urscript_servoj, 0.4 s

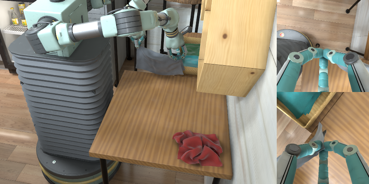R joints 108 4 -113 81 -96 62 -40, 578 92 152, 26 27 -93, 18 -96 -22, 0, tips 0 -9 145, 5 4 143, -6 5 144. L joints 100 29 -96 131 -129 133 91, 348 181 152, -1 38 -93, 79 58 23, 1, tips 0 7 145, 6 -2 144, -10 -4 145. Torso joints 262. Base. Camera 621 -1096 846, -16 77 -62, 98 21 0
servoj([1.8797, 0.0685, -1.9726, 1.4129, -1.6827, 1.0760, -0.6971]) # right
rq_move(255) # right
set_thumb([0.000, -0.009, 0.145]) # right
set_index([0.005, 0.004, 0.143]) # right
set_middle([-0.006, 0.005, 0.144]) # right
servoj([1.7429, 0.5063, -1.6739, 2.2867, -2.2473, 2.3269, 1.5845]) # left
rq_move(254) # left
set_thumb([0.000, 0.007, 0.145]) # left
set_index([0.006, -0.002, 0.144]) # left
set_middle([-0.010, -0.004, 0.145]) # left
set_torso([0.262])
set_base([0.000, 0.000, 0.0000])

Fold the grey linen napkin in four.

servoj([1.8508, 0.0924, -1.9934, 1.4805, -1.7756, 1.0012, -0.4898]) # right
rq_move(254) # right
set_thumb([0.000, 0.001, 0.140]) # right
set_index([-0.005, -0.003, 0.136]) # right
set_middle([0.003, -0.002, 0.137]) # right
servoj([1.7436, 0.5229, -1.7647, 2.3288, -2.3352, 2.2878, 1.5367]) # left
rq_move(255) # left
set_thumb([0.000, -0.003, 0.140]) # left
set_index([-0.006, 0.003, 0.136]) # left
set_middle([0.005, 0.003, 0.136]) # left
set_base([0.000, 0.000, -0.0004])
